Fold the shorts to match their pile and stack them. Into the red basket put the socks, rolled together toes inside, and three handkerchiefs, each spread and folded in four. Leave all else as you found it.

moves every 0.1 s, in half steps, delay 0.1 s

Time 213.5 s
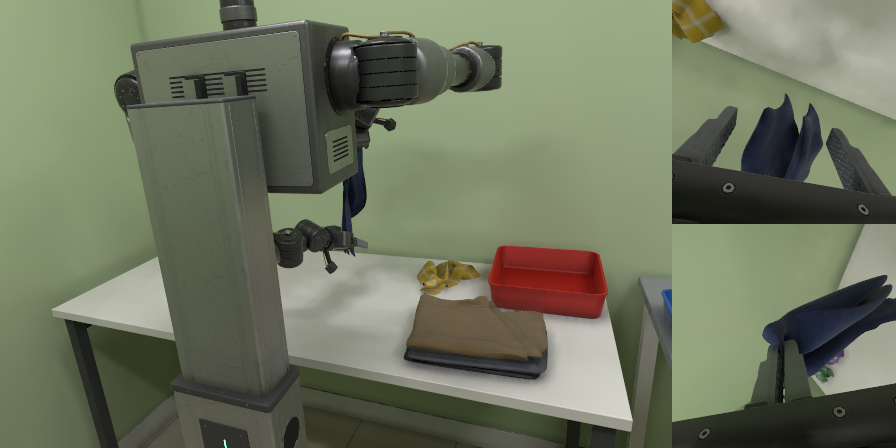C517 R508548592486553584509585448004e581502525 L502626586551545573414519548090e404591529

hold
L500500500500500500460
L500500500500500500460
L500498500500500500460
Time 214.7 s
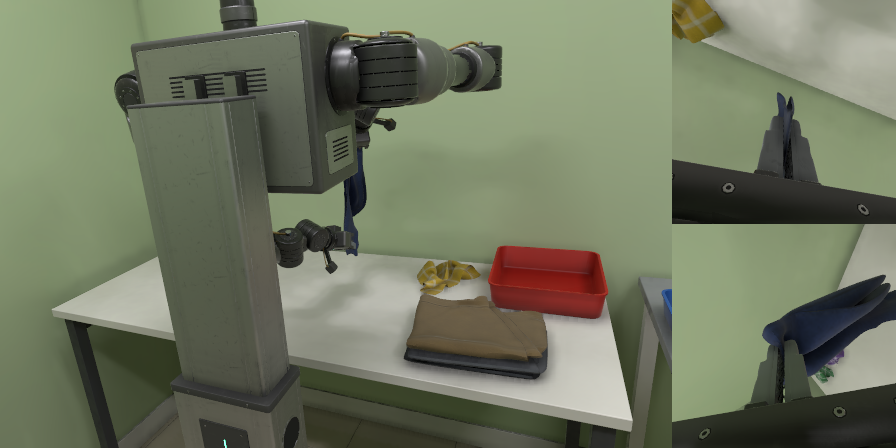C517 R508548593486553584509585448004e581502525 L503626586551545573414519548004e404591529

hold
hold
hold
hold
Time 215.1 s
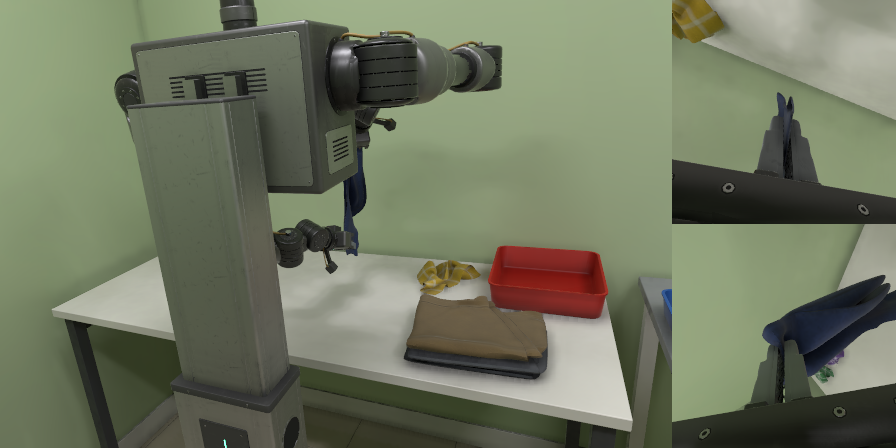C517 R508548593486553584509585448004e581502525 L503626586551545573414519548004e404591529

hold
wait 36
R503498497 L502498499494494490500
R508494494501498502500 L502496499486490478500
R511494491 L502494499481486469500
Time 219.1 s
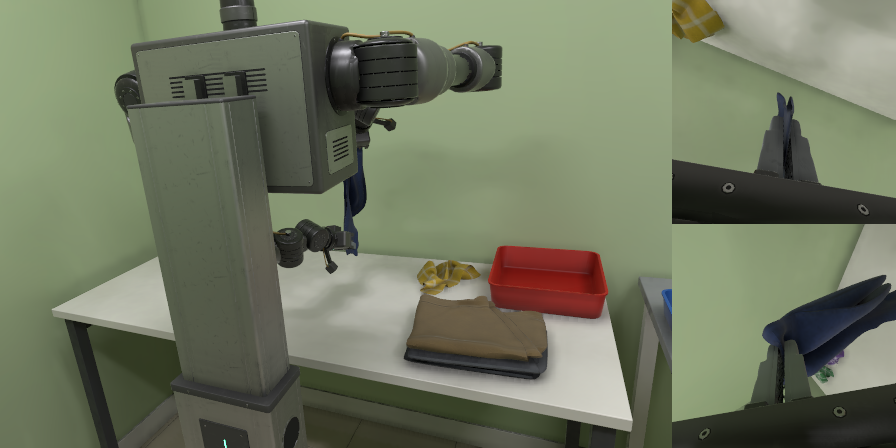C517 R508548592486553584509585448004e581502525 L503626586551545573414521547004e404591529

R512496490 L500494500481486469500
R509498489500498500500 L502494499480486470500
R509498489500496500500 L500494500480488470500
R508498491 L500494500480486470500
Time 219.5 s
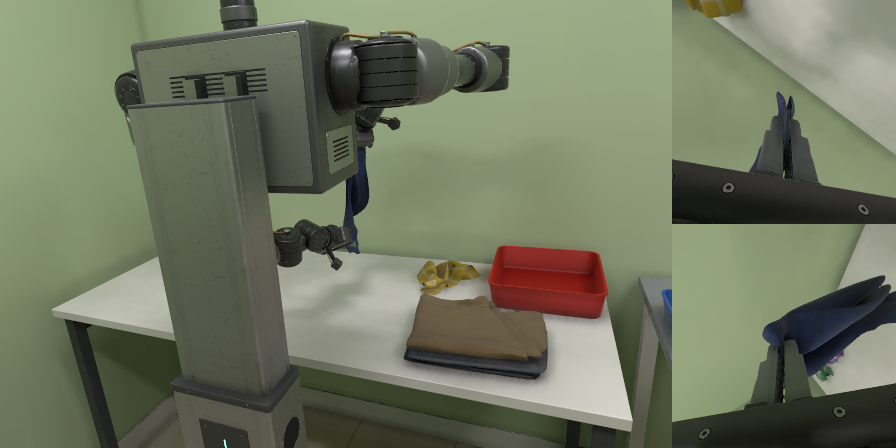C517 R511547591485552584510585448004e584503522 L503625586553544572417544534004e403592526

R509500489501498502500 L500496500480486470500
R508500488501498502500 L502494499480486470500
R509500489501496502500 L500494500480488470500
R509498489 L500494500480488470500
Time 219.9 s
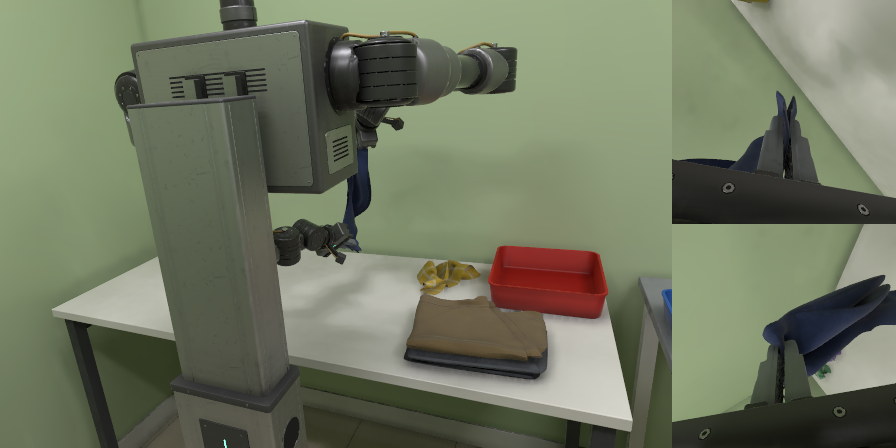C517 R513547588483552584510585449004e588504518 L503623586556542571427566518004e402593522

R507500489500498500500 L499496498480488470500
R507500489502498499500 L500494500480488470500
R507502489 L498494501478488471500
R508502488500496500500 L500496500478488471500
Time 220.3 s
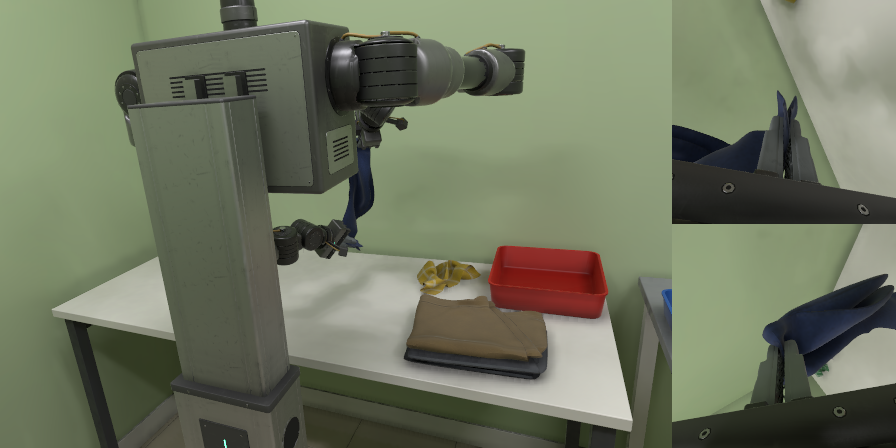C517 R514547587481552584511586449004e590505516 L503622586558541571440580504004e401593519

R508502488 L502494499477488470500
R508500488501496502500 L502494499477488470500
R505502488 L502494499477488470500
R507502489 L500496500478488471500
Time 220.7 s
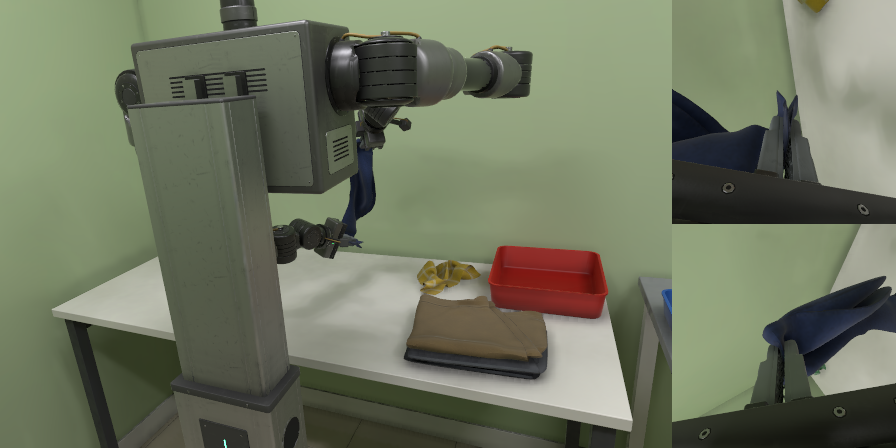C517 R515548584479552583512586450004e593507513 L503621586561539569457589487004e401594516

R504502489501498502500 L500494500477488472500
R504504489 L500494500477490472500
R505506488500496500500 L500494500476490471500
R505504488 L502496499476490471500
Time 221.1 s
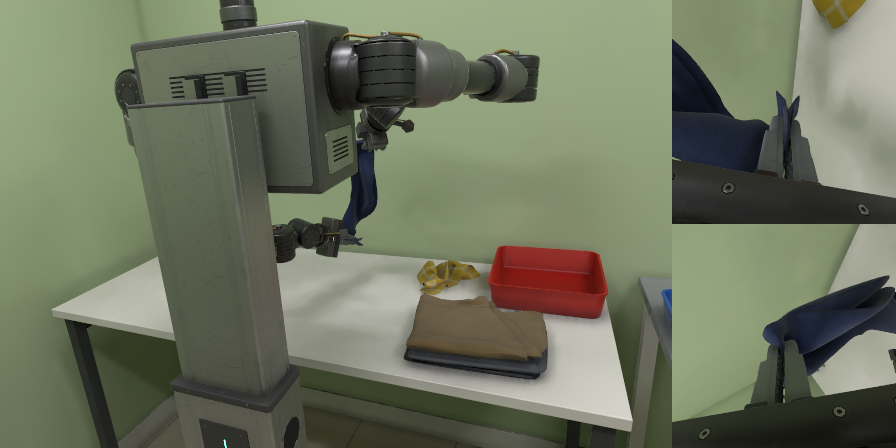C517 R517548582478551583513586451004e595509510 L503620586563538568477592469004e401594513

R504504489500496500500 L500496500476488471500
R504506489 L500494500476488471500
R504506489503498500500 L499494498477490472500
R503506487503498500500 L502494499477490472500
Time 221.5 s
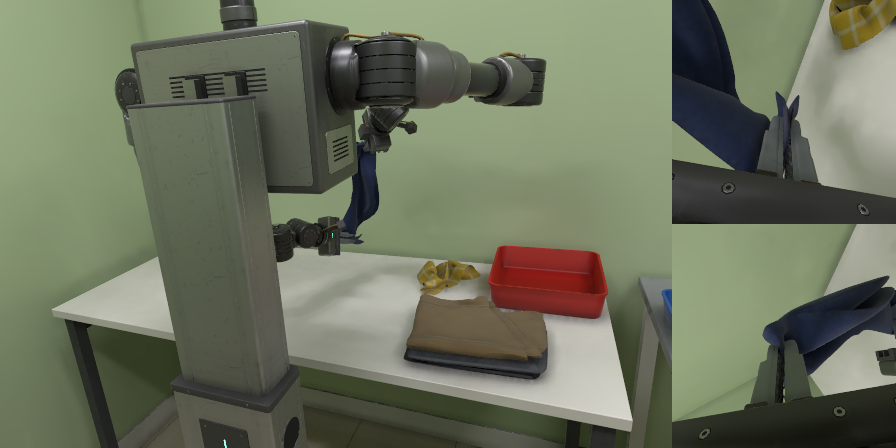C517 R518550580476551583514586451004e598511507 L503620586565536567498589453004e401595510

R503506487 L502494499476490471500
R503506487501498502500 L500494500474490472500
R502506490501496502500 L500496500475492474500
L500498500483494483500
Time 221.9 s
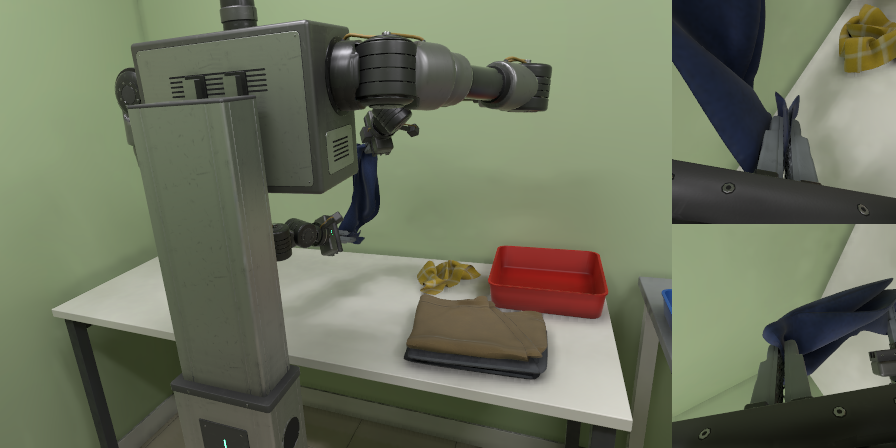C517 R518551577475550583515587452004e600515503 L503618586567535565520576439004e402595507

R500500497
hold
hold
hold
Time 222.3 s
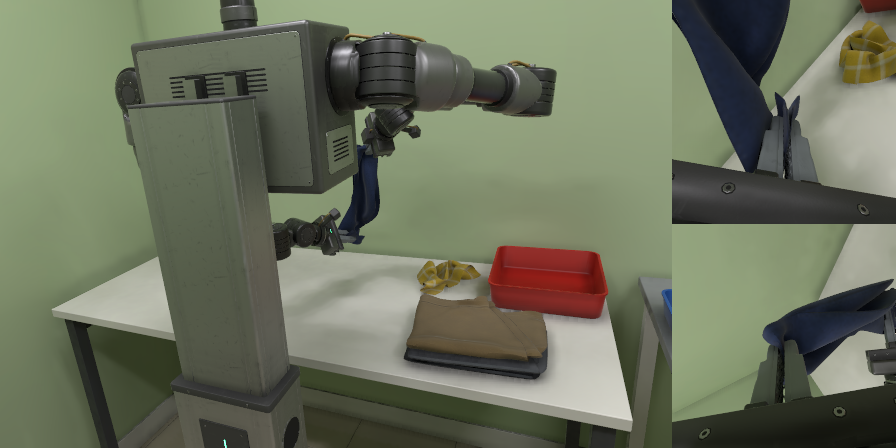C517 R518551577474550583515587453004e600516502 L504618586568534565525572435004e402595507

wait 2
R500498497
hold
R500498497
Re501488502
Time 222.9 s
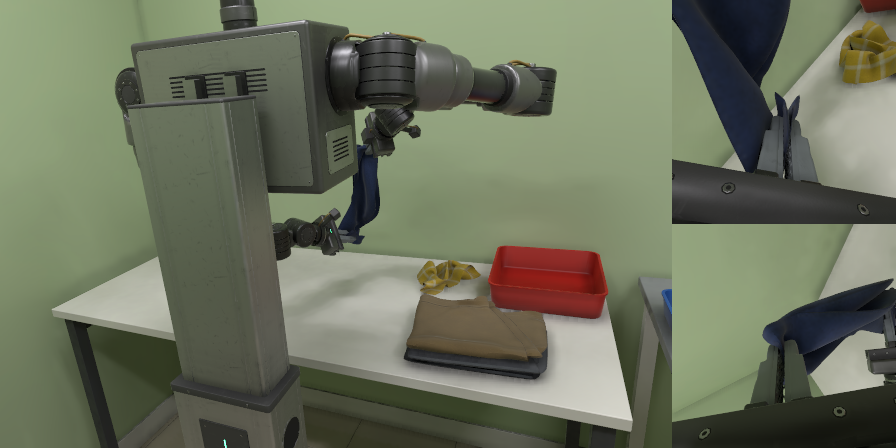C517 R518551576474550583515587453004e600516502 L504618586568534565525572435004e402595507

hold
hold
hold
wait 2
R504504489 L500498500491496489500
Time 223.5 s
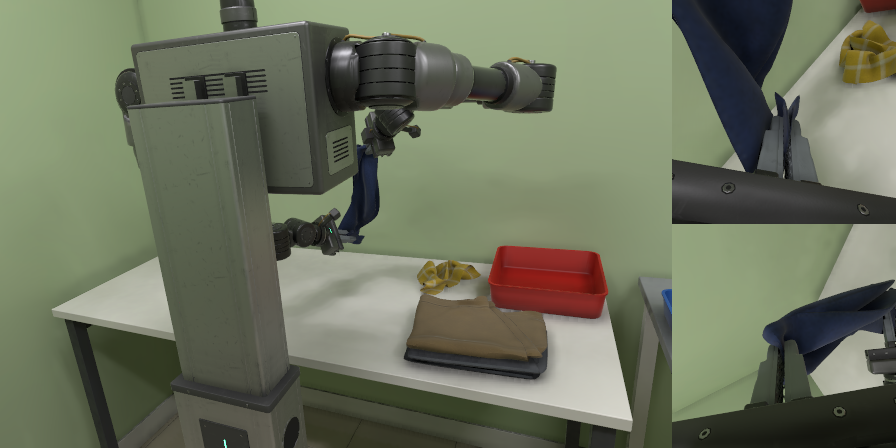C517 R518551576474550583515587453004e600514502 L504618586568534565525572435004e402595507

R508508478500498500500 L500494500482494479500
R511512473503498500500 L500494500475492474500
R511512473503498500500 L500494497475492474500
R509512474503498500500 L500494497474492475500
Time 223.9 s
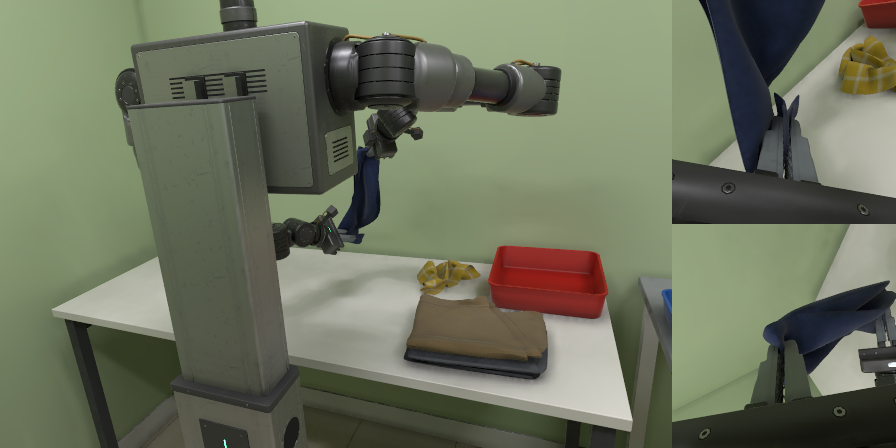C517 R520553573473549583515587453004e602516498 L504617586570533564535562430004e402595506

R508510475501498502500 L500494500474492475500
R505514475501496502500 L500494500474492475500
R503514476 L500494500475492474500
R505514475504498502500 L502494499475492474500
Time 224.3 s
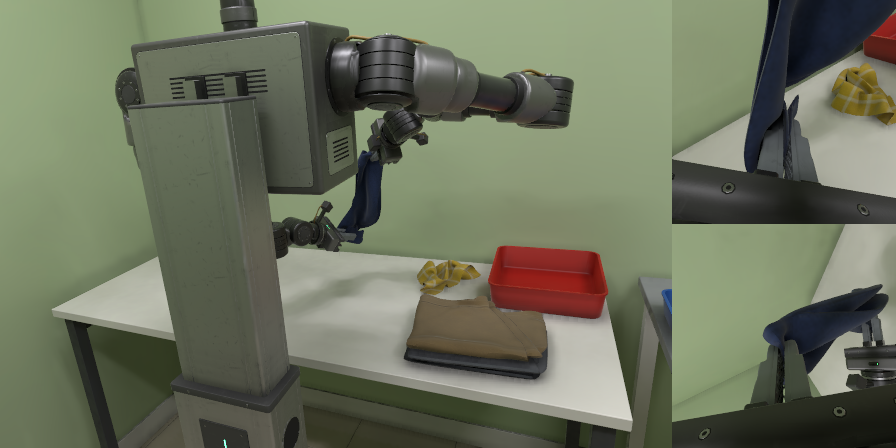C517 R521555568472548583516587454004e605522491 L504616586572532562548542423004e403595504

R505514475504498502500 L500494500474492475500
R505516475 L500494500474492475500
R503514479501496502500 L500494500474492475500
R502516480 L500496500472494476500
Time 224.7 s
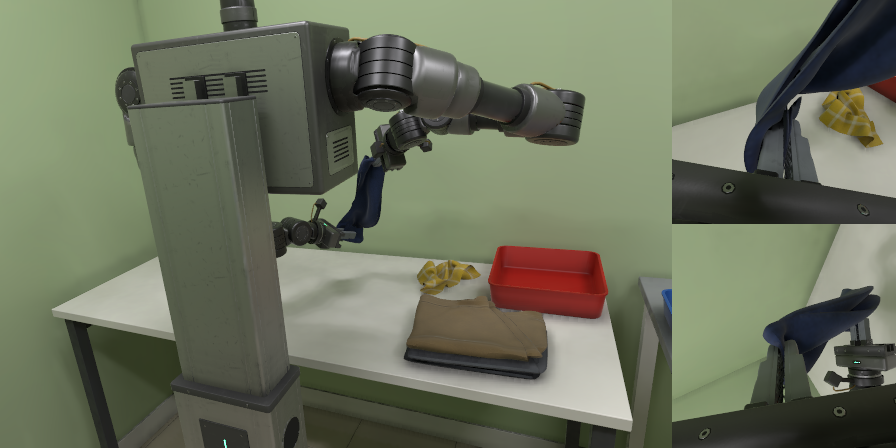C517 R523558563470547583516588456004e606529483 L504615586574530561558519420004e404595502

R500516479503496500500 L500494500471494475500
R500516479 L500494500472494476500
R502516477503498500500 L502494499474492475500
R500516479503498503500 L502494499472492476500
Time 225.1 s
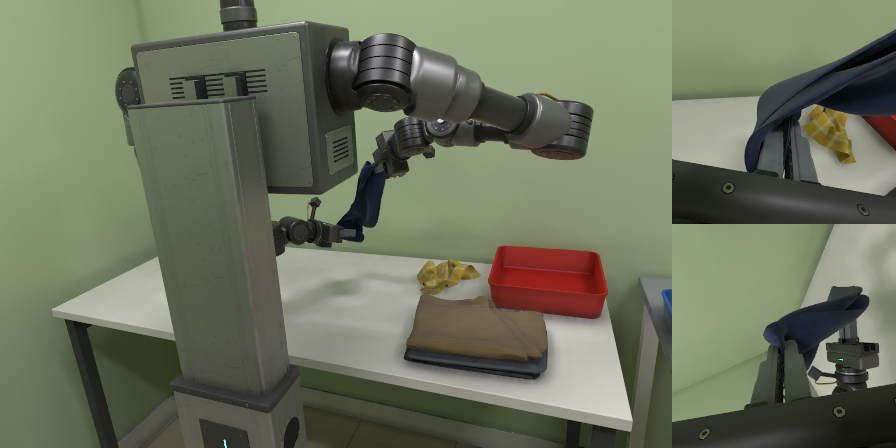C517 R523562559468546583517589457004e607535473 L504614586576528558563490423004e406595500

R499518480503498503500 L502494499472494476500
R500518482503498500500 L500494500472494476500
R500516482503498500500 L500494500472494476500
R499518483 L500494500471494475500
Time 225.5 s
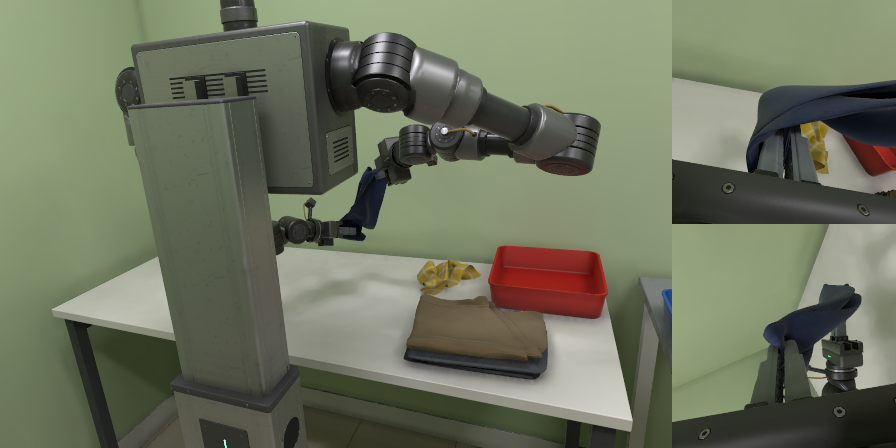C517 R523565555466545583517590459004e606540467 L504613586578527557563469429004e407595499

R499516483501498502500 L500494500471496478500
R499516483503496500500 L500496500471496478500
R499516483 L500494500471494478500
R499518483503498500500 L500494500471494478500
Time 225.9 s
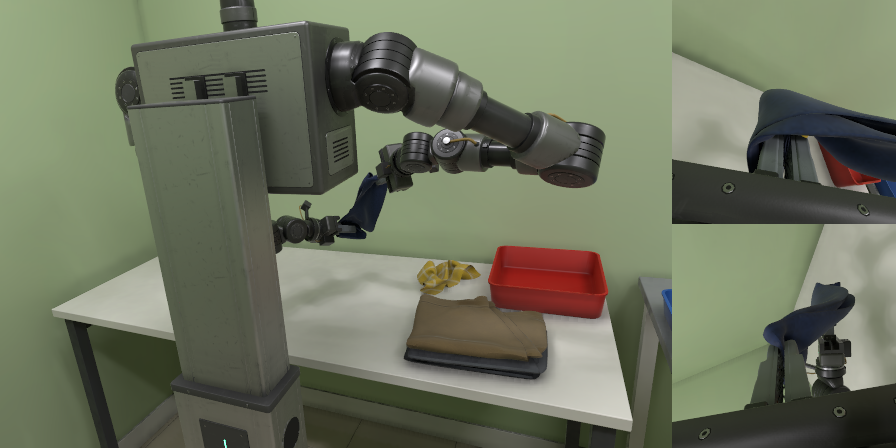C517 R523569551464543583517590460004e605544459 L504612585580525554557443441004e409595498

R499516483501498502500 L500494500471494478500
R497516484503498503500 L500494500471496478500
R497518487 L502494499471496478500
R495520488503498500500 L501494502471496478500
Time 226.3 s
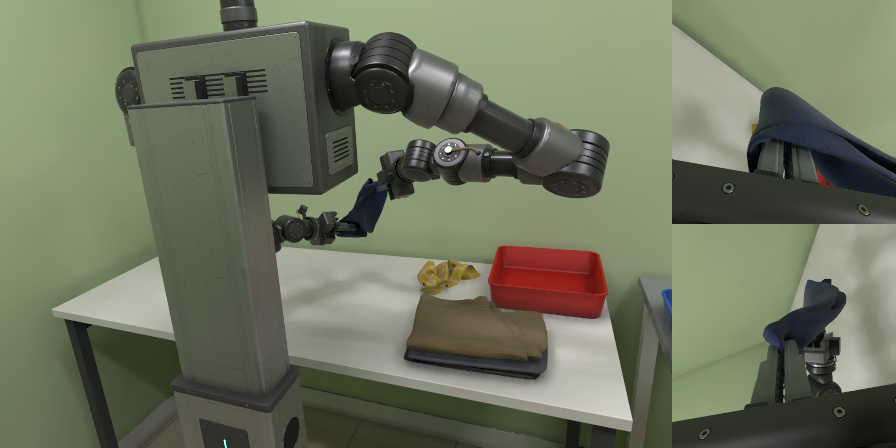C517 R522572548463542583517591461004e604547454 L504611585582523552549425456004e411595497

R495520488503496500500 L501494502469496479500
R495518488 L500494500469496479500
R494518490501498502500 L500494500470496480500
R495510494 L500496500481498487500
